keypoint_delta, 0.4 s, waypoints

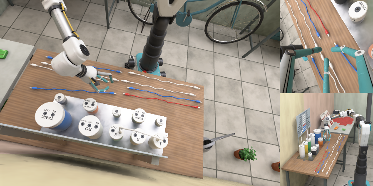R -80 771 368, 50 85 15, -82 52 -25, 30, tips 0 -21 200, 18 11 200, -19 11 200. Base. Camera 909, 12 92 38, 99 -13 0

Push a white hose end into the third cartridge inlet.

R457594603546450420567465455i499500499m500500500 B500500500
